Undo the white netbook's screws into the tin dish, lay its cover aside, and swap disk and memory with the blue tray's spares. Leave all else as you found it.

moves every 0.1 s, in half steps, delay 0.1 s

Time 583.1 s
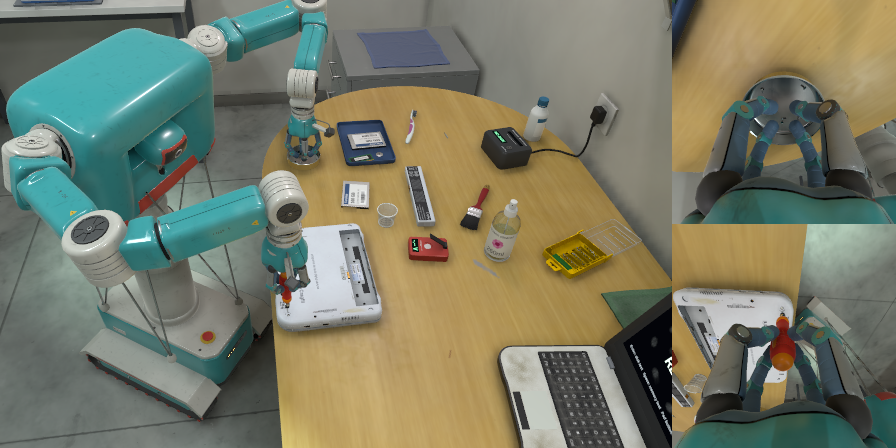C544 R486698415498600502424497565017t500484622i514500622m500514622r484500622e417657398 L490725553500600500514500401022t500517623i518500623m500482623r482500623e493656624

R497498503500618500500t500530477i462507466m505459458r538508467
R497496503500618500500t500531476i461506464m504458457r540507466
R497500503499620502500i461506464m505460461r539507465
R499498502499618502500i461506464m505461464r539507465e498494499
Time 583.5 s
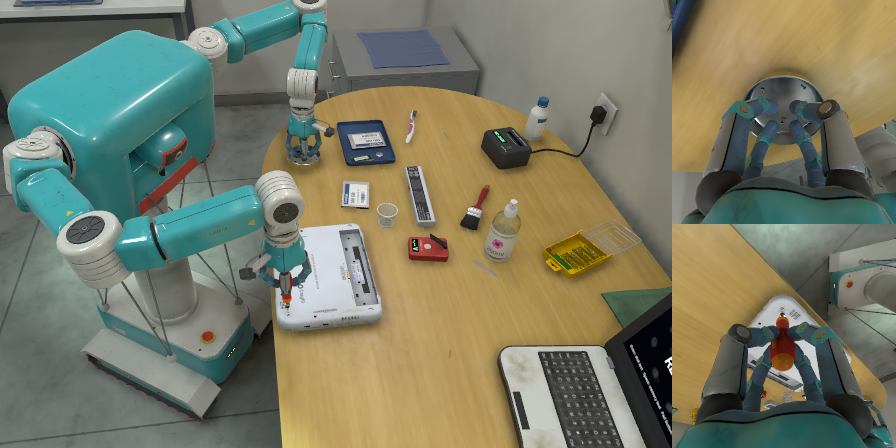C544 R485698416501600502500498600016t500484622i514500622m500514622r484500622e416656397 L490725553500600500514500401022t500517623i518500623m500482623r482500623e493656624

R501498503500618500500i461507464m505461464r539507466
R501498503500618500500i461507464m505460462r539507465
R501500503502618501500i461507464m505460461r539507465
R501498503502618501500i461507464m505460462r539507465e499494502
